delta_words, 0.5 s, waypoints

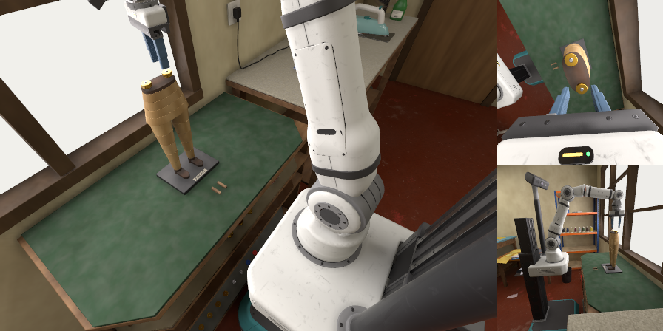R -231 274 604, 0 100 1, -65 -1 76, 42. Base. Camera 1443, -2 75 66, 100 2 0

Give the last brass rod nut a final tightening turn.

R left 23 up 3 near 31 ccw 35
